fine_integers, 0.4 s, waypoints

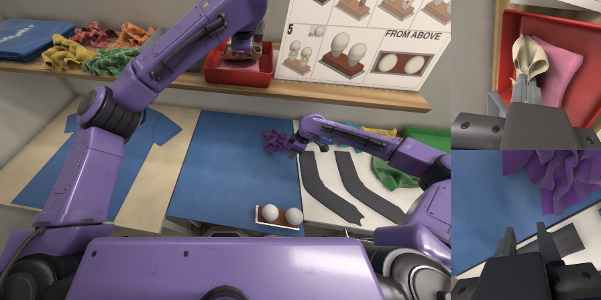R 501 -327 68, 0 0 -100, 86 -52 0, 34. L 619 -55 483, 72 -11 -68, -67 11 -73, 3. Base. Head 0 57. Camera 120 0 695, 54 0 -84, 0 -100 0
50101,-32651,6793,-27371,-15419,79,3405,61863,-5465,48334,-16145,18864,-8221,322,0,0,0,5,10015

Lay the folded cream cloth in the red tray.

50106,-32643,6792,-27373,-15421,79,3405,60155,-5146,45967,-16626,19287,-7562,235,-1,1,-2,24,10022
